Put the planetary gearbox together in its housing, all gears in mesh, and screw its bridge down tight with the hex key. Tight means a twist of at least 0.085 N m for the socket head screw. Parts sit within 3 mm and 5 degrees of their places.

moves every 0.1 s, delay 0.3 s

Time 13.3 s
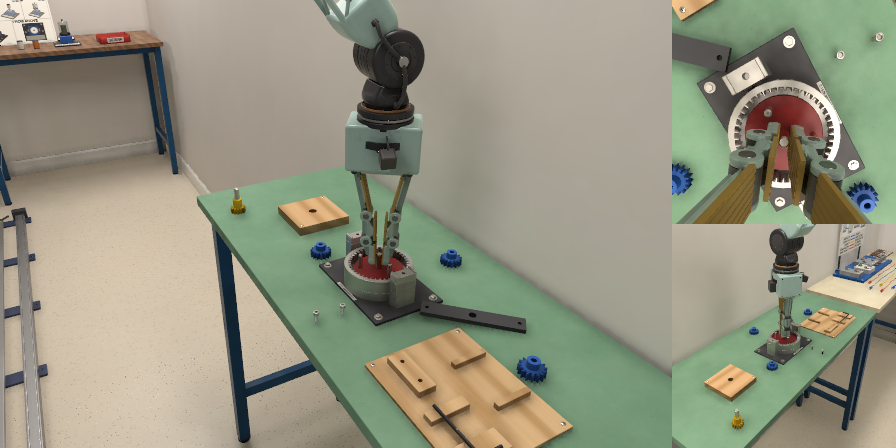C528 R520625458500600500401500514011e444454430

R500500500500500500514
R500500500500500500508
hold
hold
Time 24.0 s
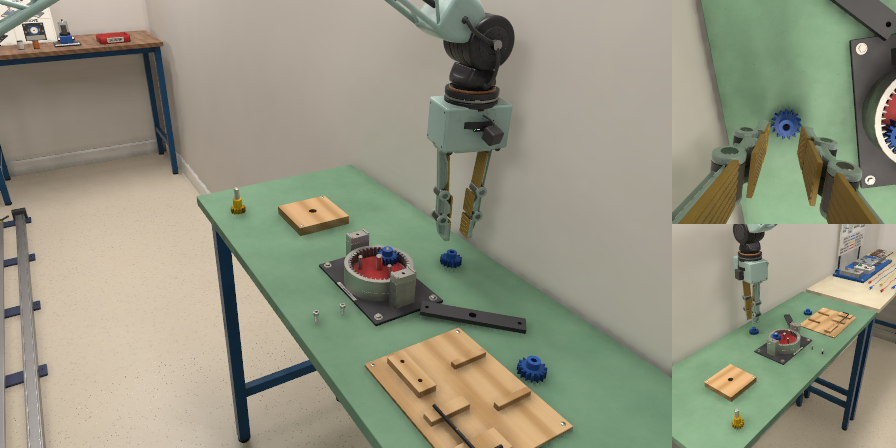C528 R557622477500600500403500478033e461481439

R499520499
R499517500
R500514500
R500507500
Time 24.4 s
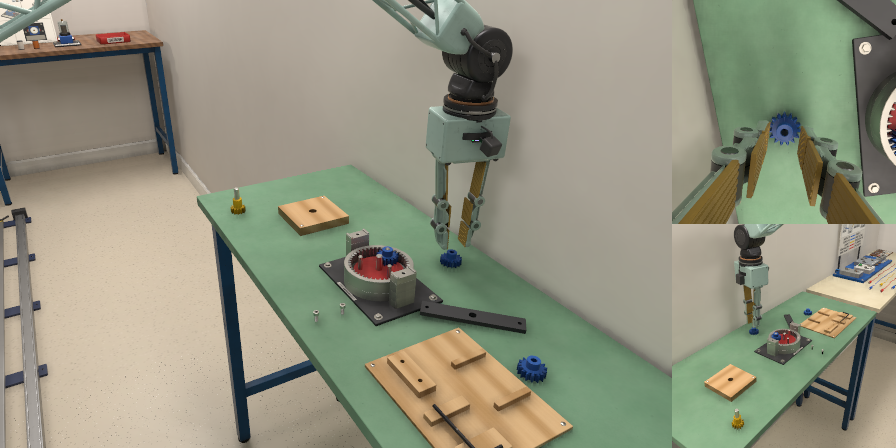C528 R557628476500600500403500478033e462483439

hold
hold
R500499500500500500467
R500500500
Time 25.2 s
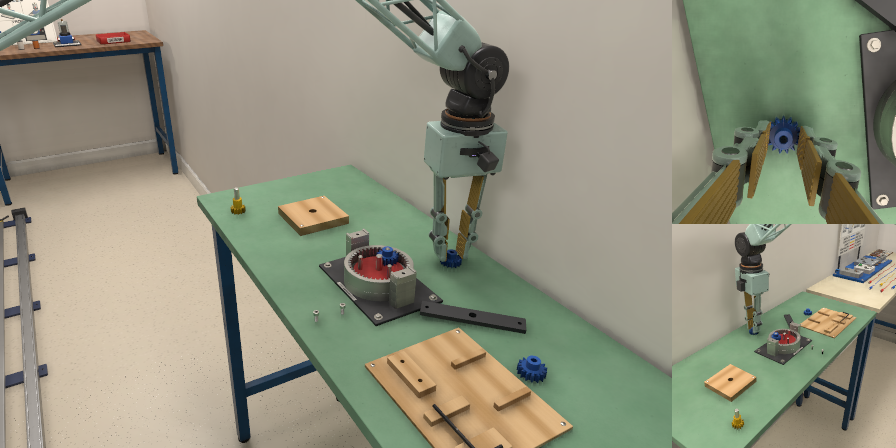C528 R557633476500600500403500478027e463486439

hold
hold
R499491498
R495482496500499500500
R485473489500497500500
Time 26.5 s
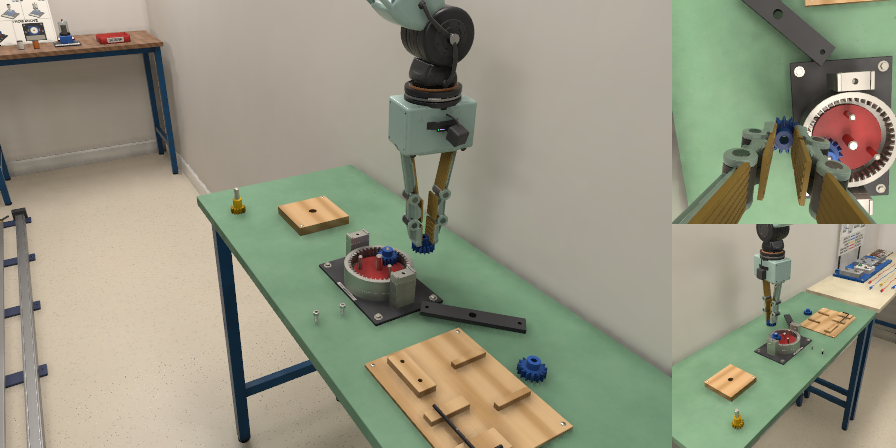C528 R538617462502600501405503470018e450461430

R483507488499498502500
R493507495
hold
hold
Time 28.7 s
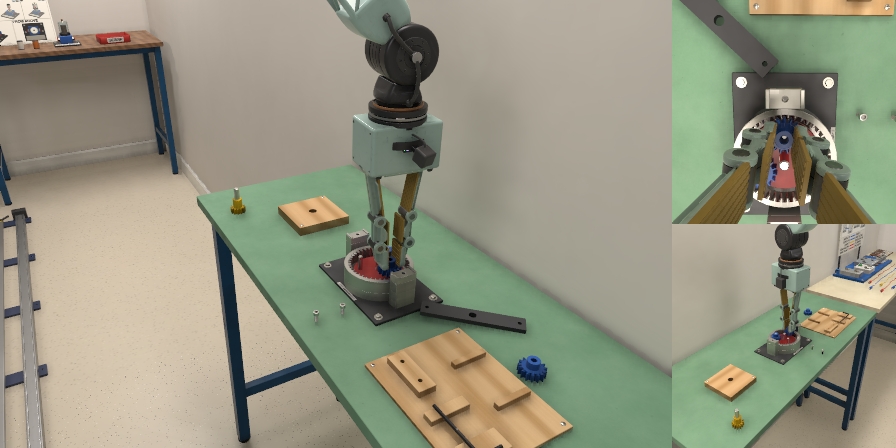C528 R524622451500600499407500464018e445453425

R500506500
R500504500
hold
R500500500
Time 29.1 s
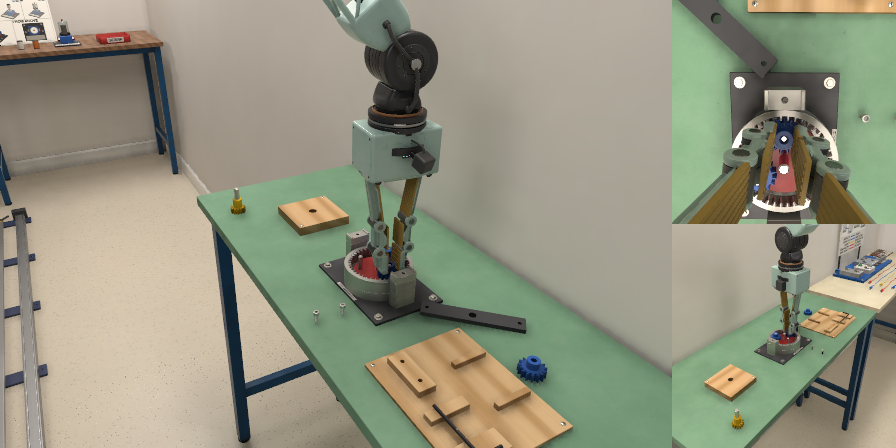C528 R524625451500600499407500464018e446455426

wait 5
R500500500500500500514
R500500500500500501508
hold
R500500500500500500500
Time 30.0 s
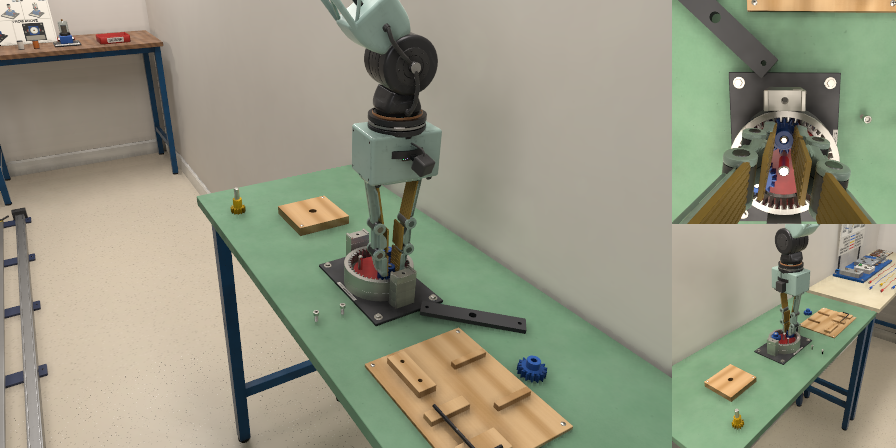C528 R524625451500600499407500464018e446455426

R500500500
hold
hold
hold
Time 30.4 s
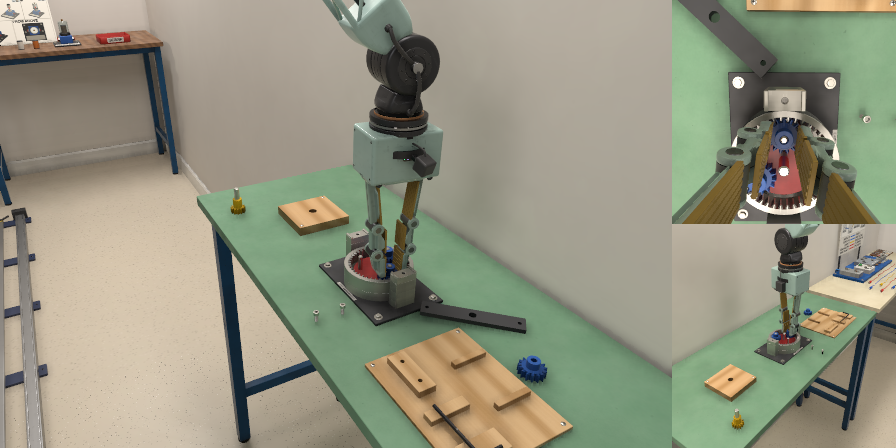C528 R524625451499600499407499464027e447455426

R500498500
R501489499
R504480496
R514475484
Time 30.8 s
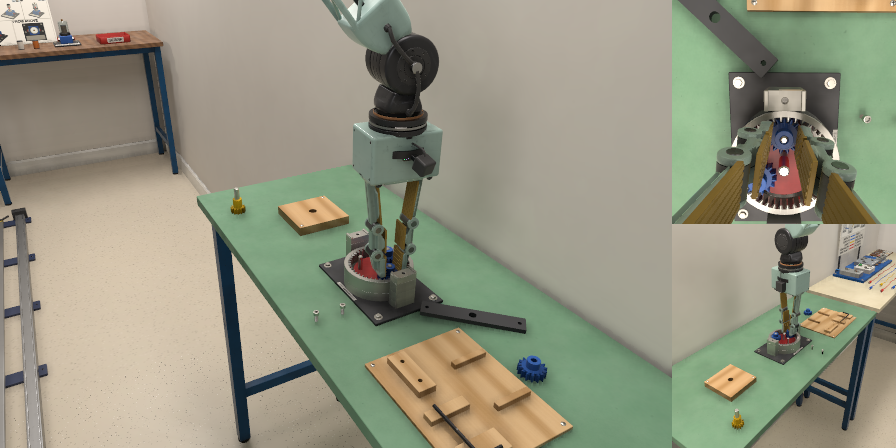C528 R524625451500600499407499464027e447455426

R526478472500500500505
R534484464
R536492462500500500503
R538498461500500500500
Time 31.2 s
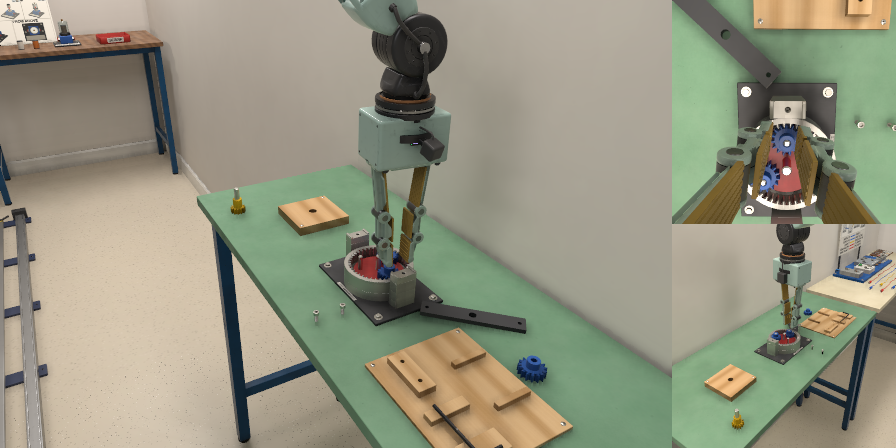C528 R528617447500600499407500464027e445452423

R538500460
R538502460
R537504461500500499503
R537507461
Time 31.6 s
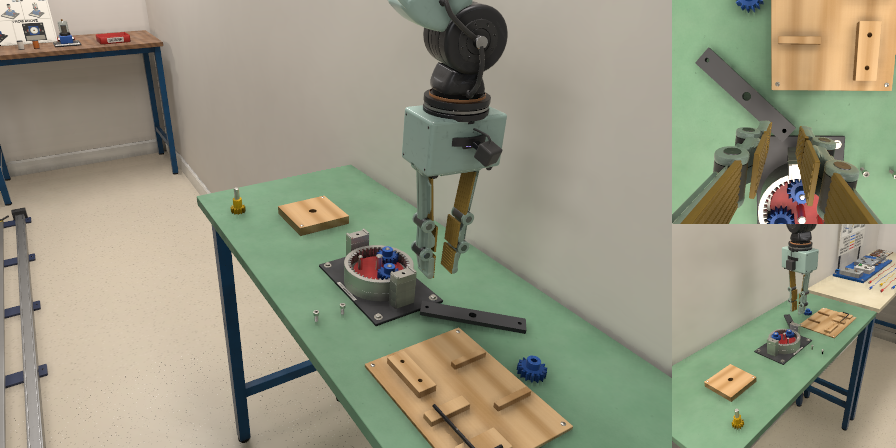C528 R543614431499600500407499464030e451456413

R537509461499501498504
R536511462
R534513464499500498500
R526515473
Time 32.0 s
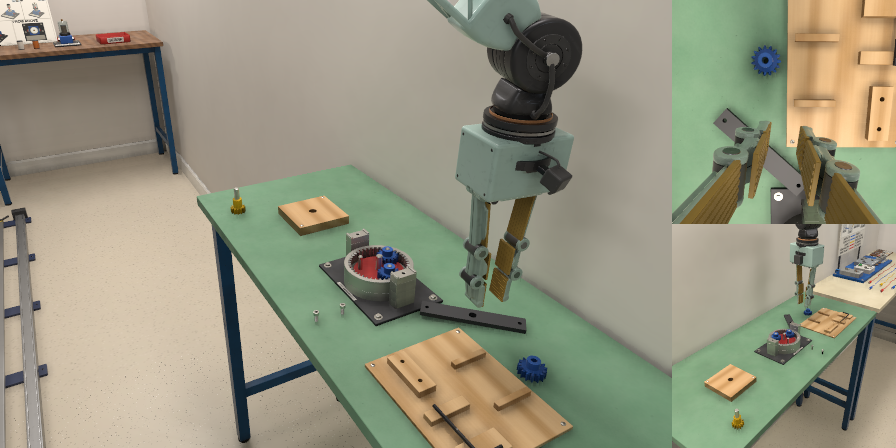C528 R559615414498600501407499464034e460466403

R516514483
R508509493
hold
hold
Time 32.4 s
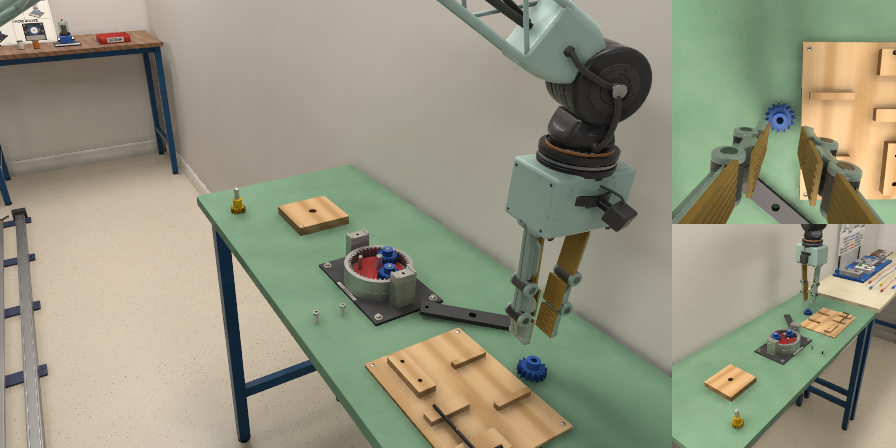C528 R571621401498600501407498464034e469478395

hold
R500508500
R500516501
R500522501
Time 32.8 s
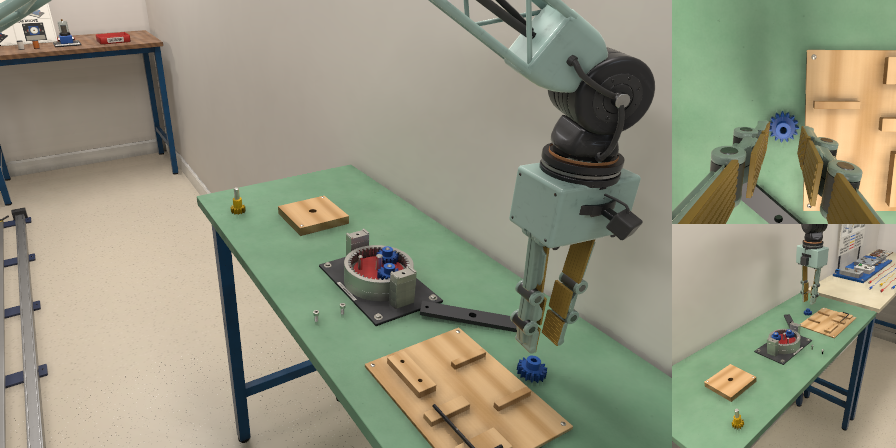C528 R573622400500600500407500464034e470480394

R500521502
R500517501
R499513500
R499507500
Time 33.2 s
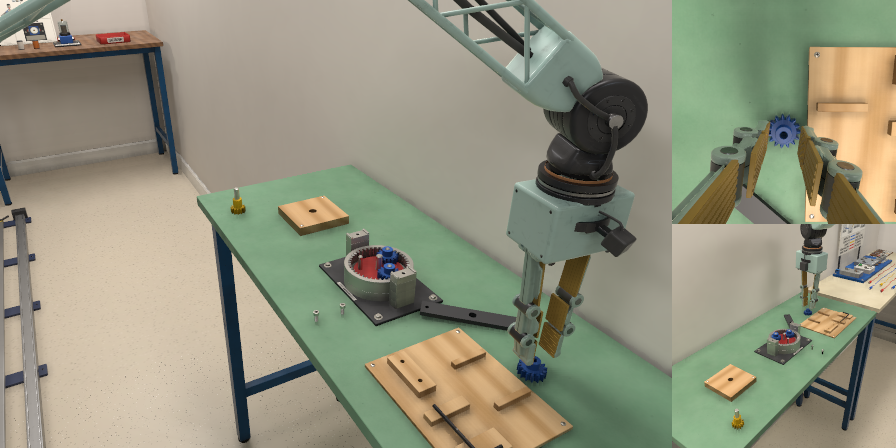C528 R573629400500600500407500464034e472483395

R500502500
hold
R500499500500500500466
hold
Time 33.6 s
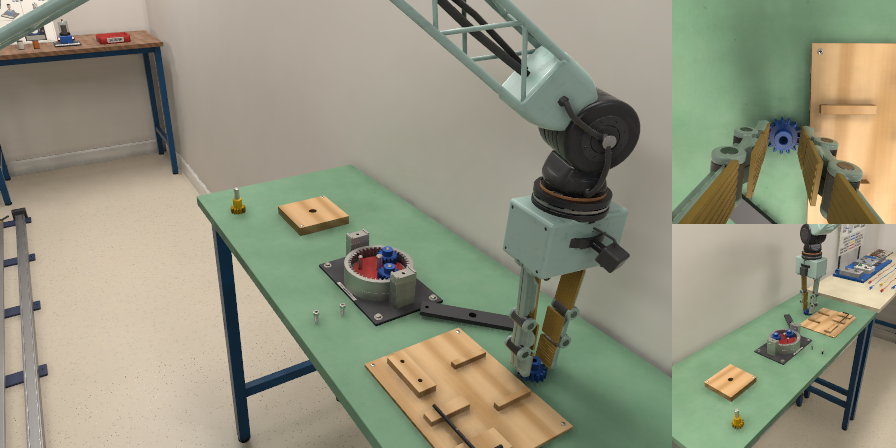C528 R573633400500600500407500464034e473486395

R500500500
hold
hold
hold
hold
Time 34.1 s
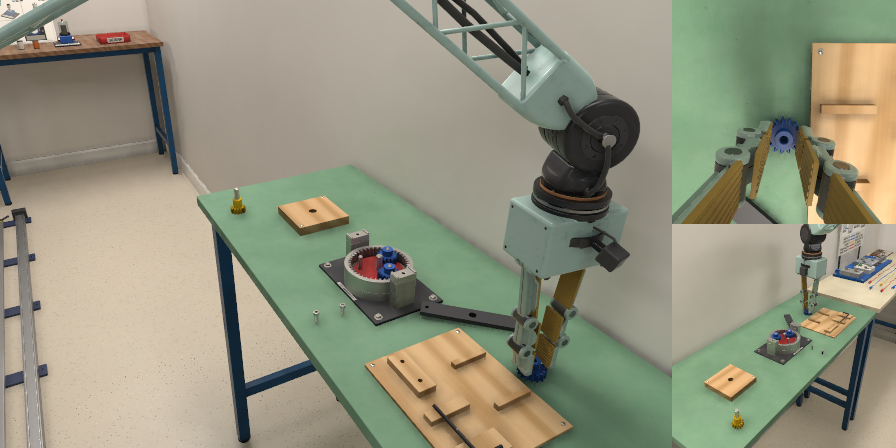C528 R573633400500600500407500464022e473486395

hold
R497491503500499500500
R491481508500496500500
R480473518500492500500
R471474528500488500500
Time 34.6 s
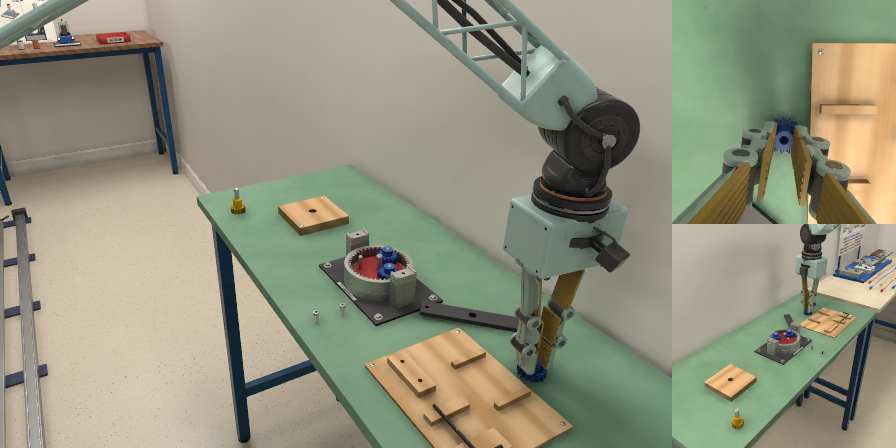C528 R573633400500600500407500464019e473486395

R465477535500486501500
R462480536500486502500
R461484537500487502500
R461485537500488502500
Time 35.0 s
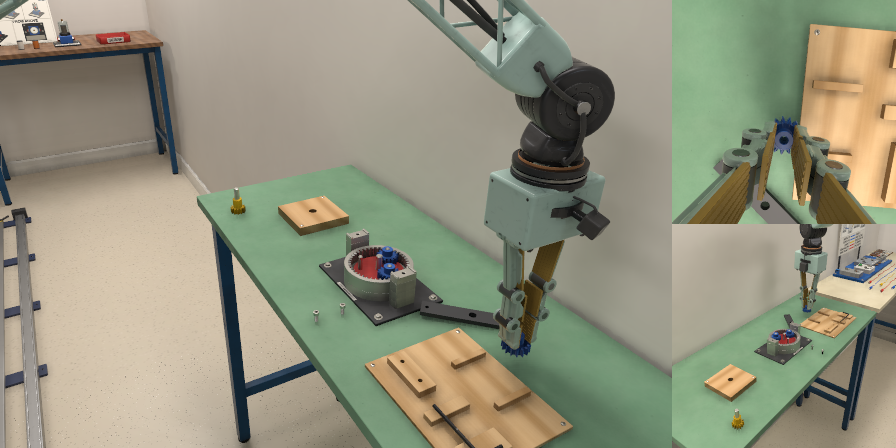C528 R565624407502600500411502454019e466474399

R461486537500488502500
R461488537500488503500
R461491538500488503500
R461492538501488502500
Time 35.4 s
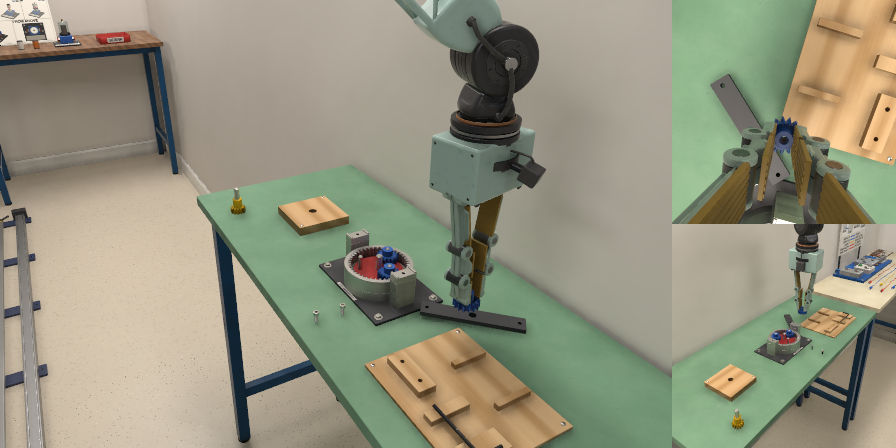C528 R549617423503600500422502438019e455459408

R460494538501487502500
R460496538501487502500
R462502538500486502500
R464507535500486502500
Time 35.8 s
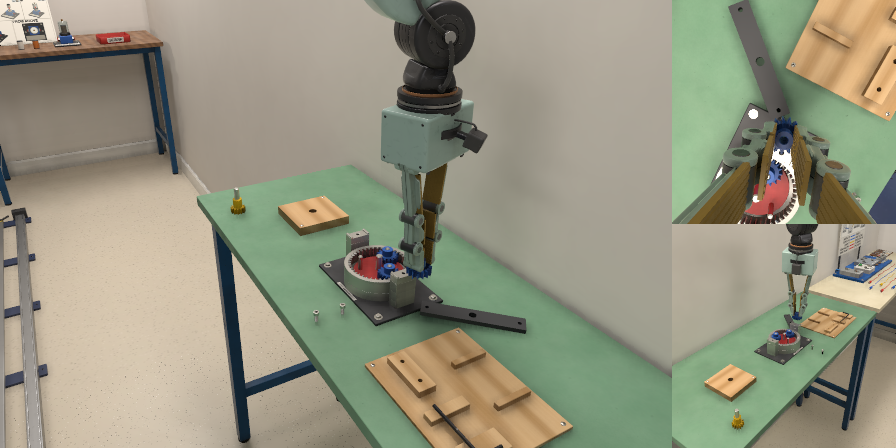C528 R532613439502600499434501425019e444450417

R473512526501489502500
R484515515501493502500
R494511506
hold
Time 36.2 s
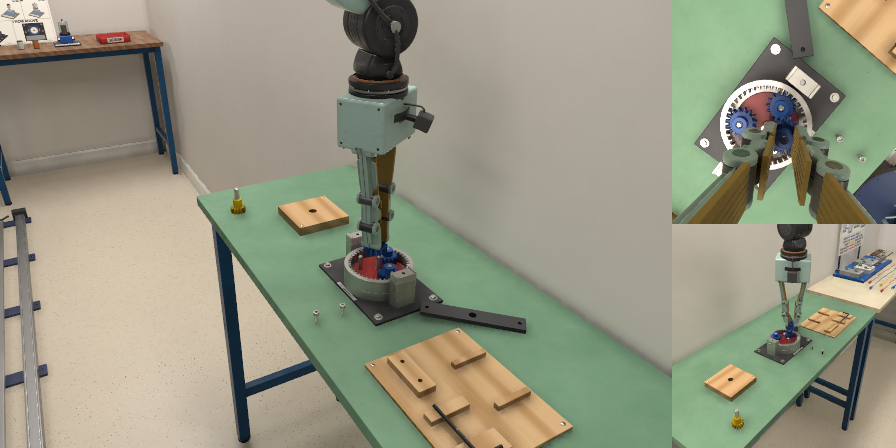C528 R516613454502600499451500413019e436444426

hold
hold
R500501500
R500502500
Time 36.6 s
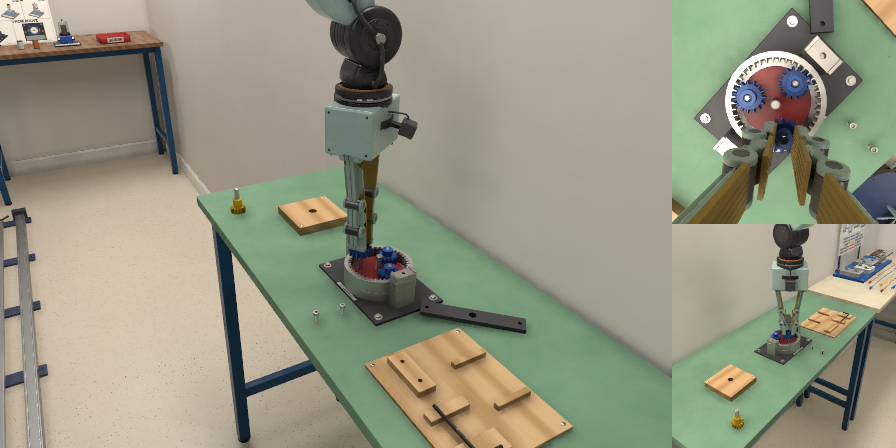C528 R511617458500600500456500410019e436446429

R500503500
R500504500
R500505500
R500506500
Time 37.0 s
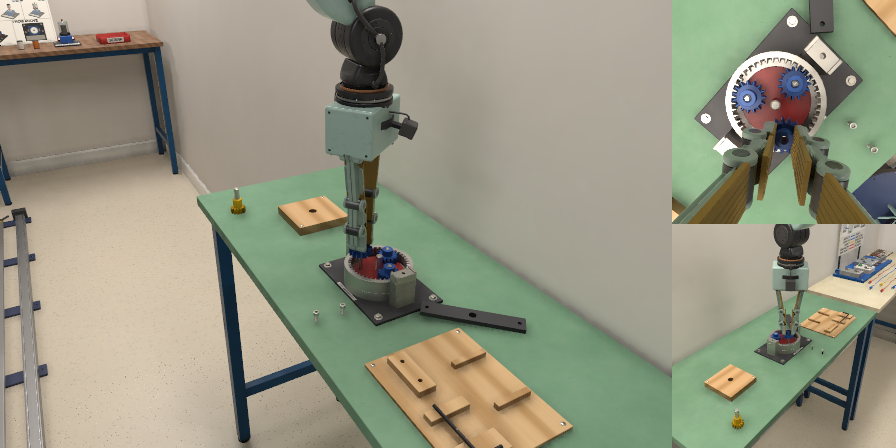C528 R511617458500600500456500410019e437446429

R500506500
R500505500
R500505500
R500505500
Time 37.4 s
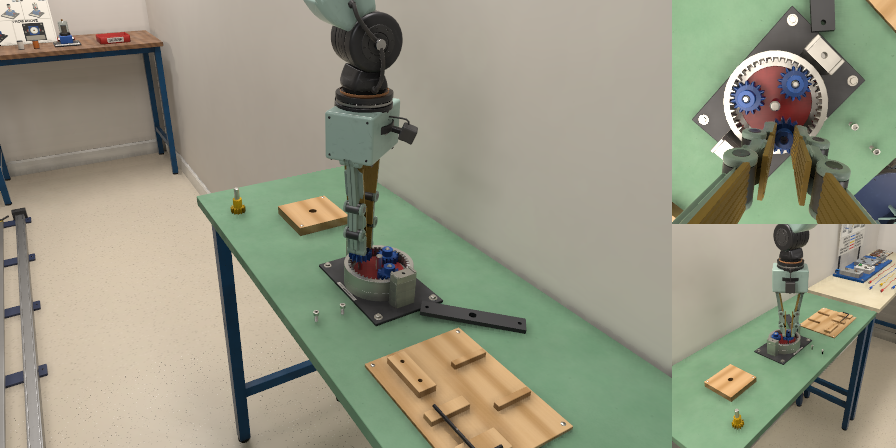C528 R511619458500600500456500410019e437447429

R500505500
R500505500
R500505500
R500505500
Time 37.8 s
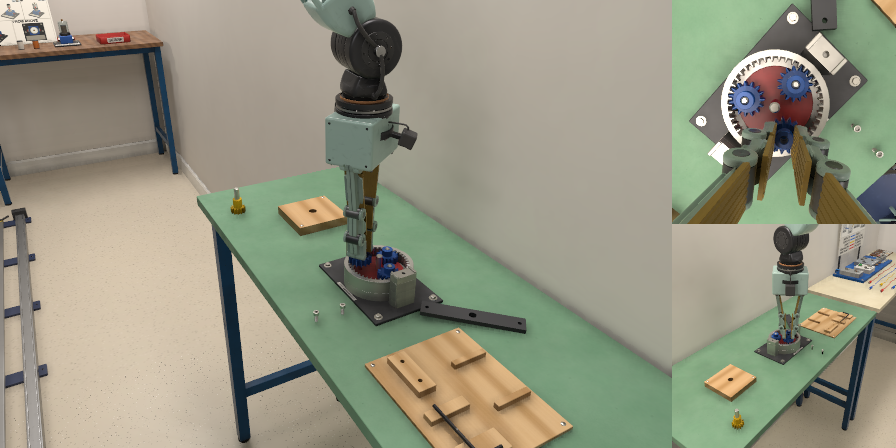C528 R511621458500600500456500410019e439448430

R500505500
R500505500
R501505500
hold
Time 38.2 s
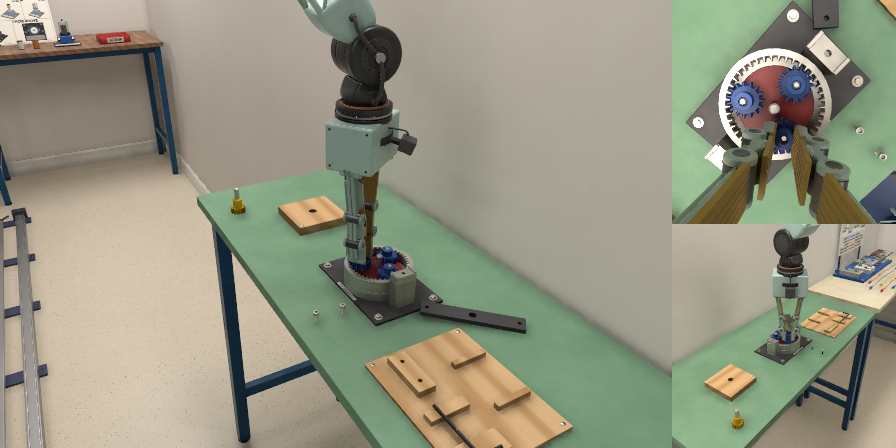C528 R511624458500600500456500410019e440449430

R500501500
R500500500
hold
hold
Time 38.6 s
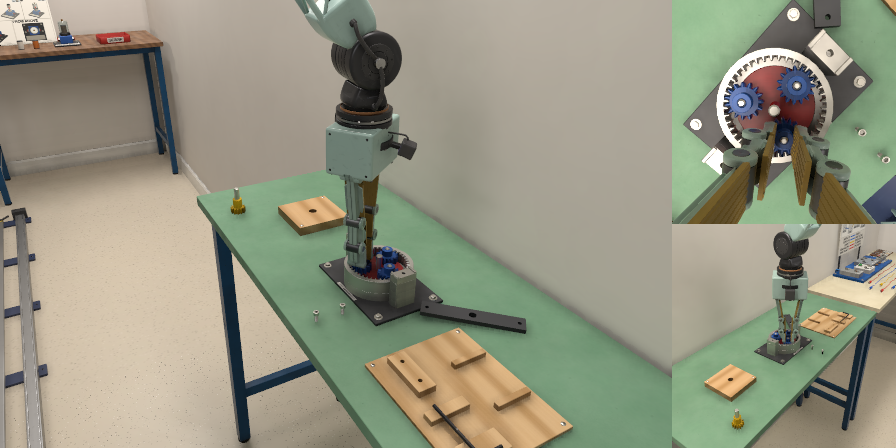C528 R512625458500600500456500410019e441450430

hold
hold
hold
R500500500500500500515
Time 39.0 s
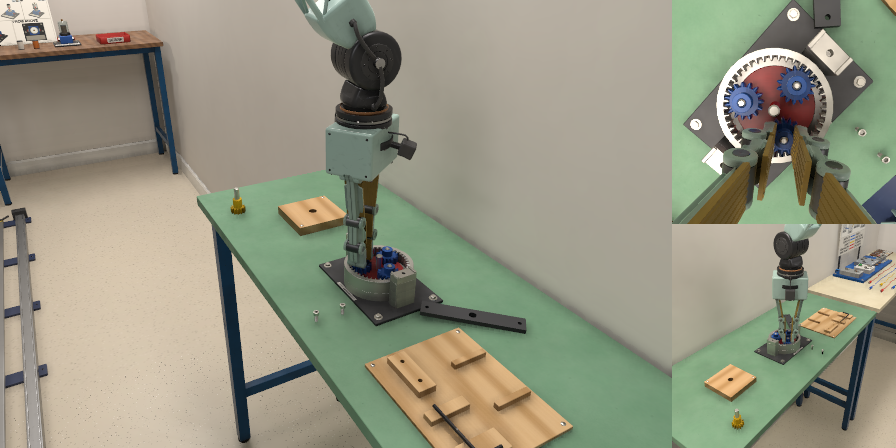C528 R511625458500600500456500410019e440450430

R500500500500500500508
hold
hold
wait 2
R499490501
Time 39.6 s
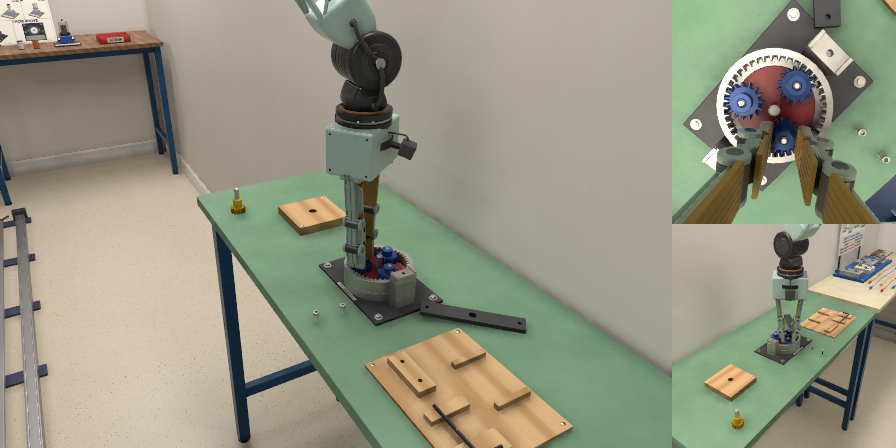C528 R512625458500600500456500410027e440450430

R496480504500499500500
R486474515500496500500
R477476526500493500500
R470482534500492500500
R467487537500492501503
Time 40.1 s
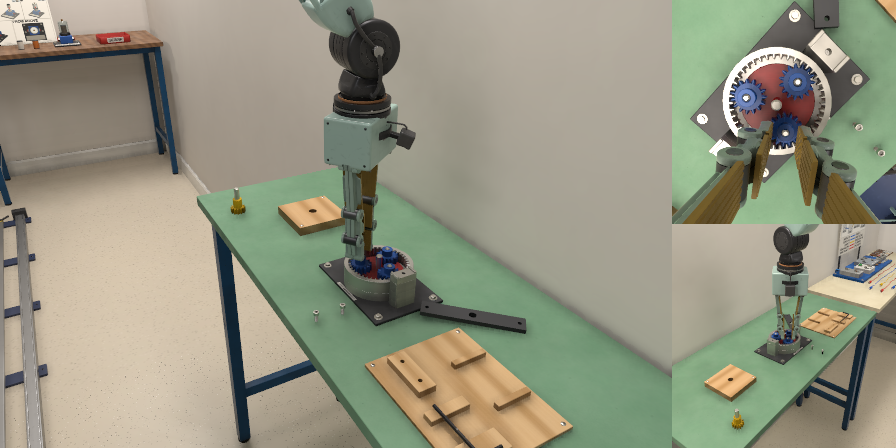C528 R510620459500600500457500410027e438448430

R466493538500492501500
R465495539500493501500
R464497538500493501496
R465499539500493501500
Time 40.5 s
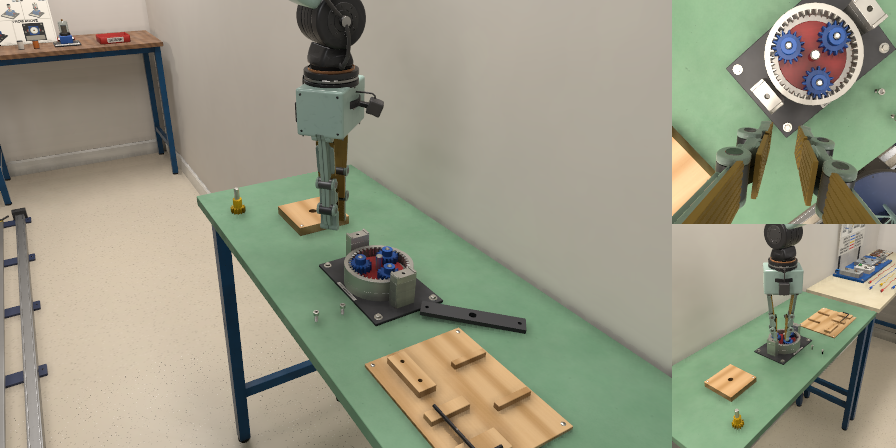C528 R498613474501600500468501405030e428441436

R465500539501493502500
R465500539501493502500
R466501539501493501500
R466502539501493501500
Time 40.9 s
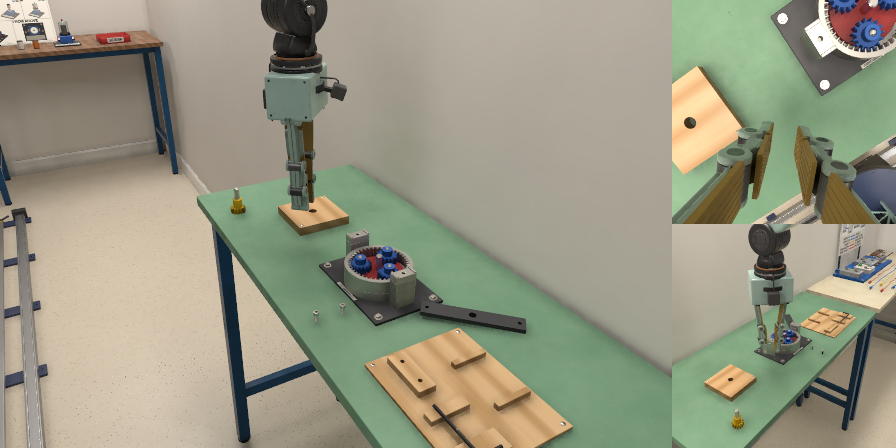C528 R482612490501600499478499402026e418438446

R466503539501493501500
R465504539501493501500
R465504538501493501500
R466504538501493501503
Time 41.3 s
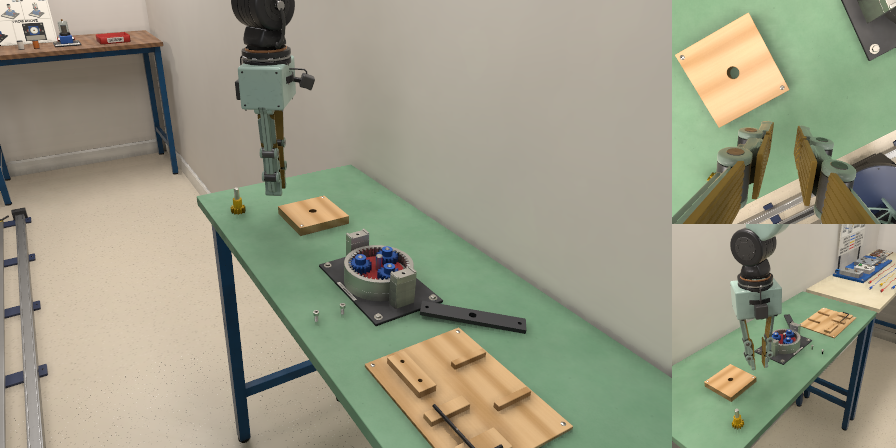C528 R468612506501600499489499401026e410437456

R467506538502493502503
R468507536502492502503
R475507528501494501495
R483507519501496501500
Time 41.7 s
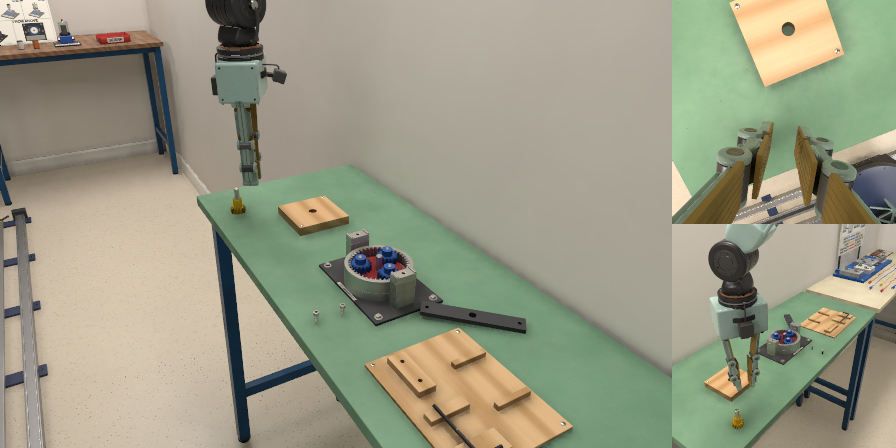C528 R453614523501600499499499400029e402438466

R492505509
R498502502
hold
hold
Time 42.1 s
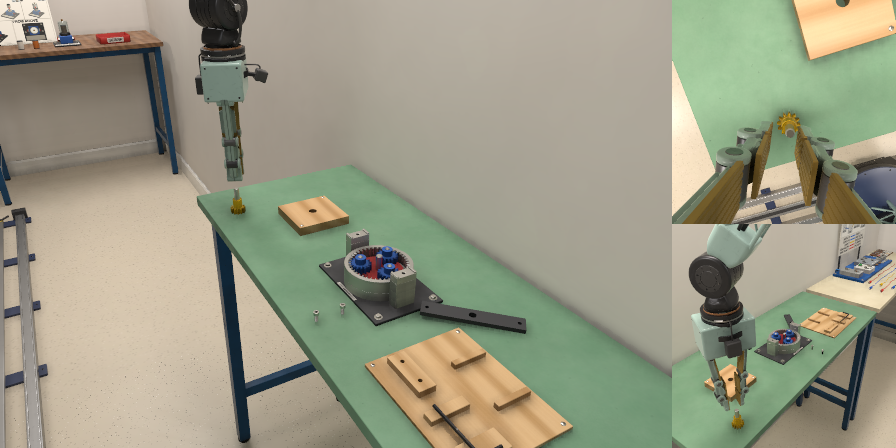C528 R443617533501600499507499400024e396441474

hold
hold
R501509495
R501517492
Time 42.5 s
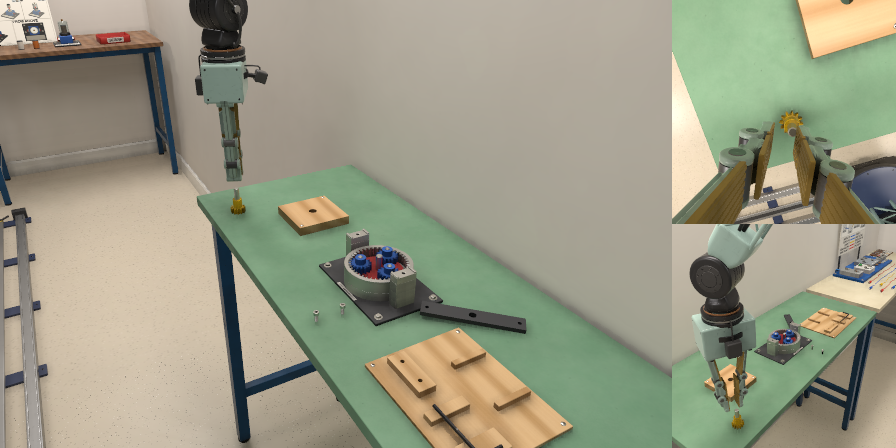C528 R443617533500600500507500400024e397441474

R501520493
R501517497
R500516499
R500515500
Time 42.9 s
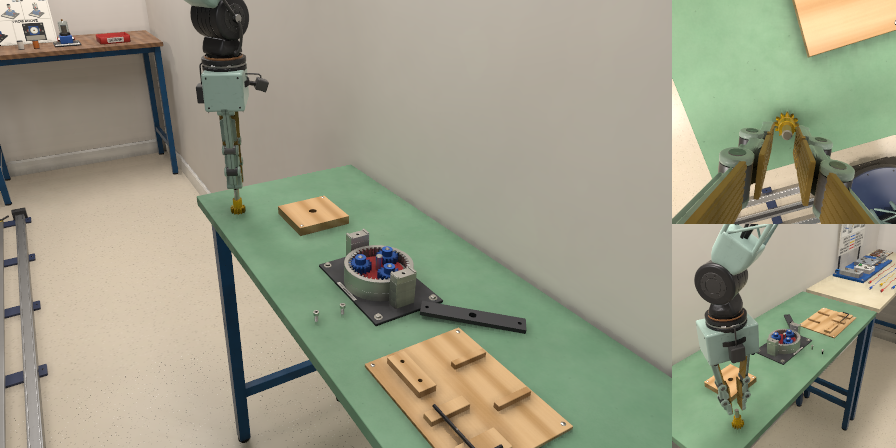C528 R443622531500600500507500400024e398443475

R500508499
hold
R500500500
R499500501500499500476
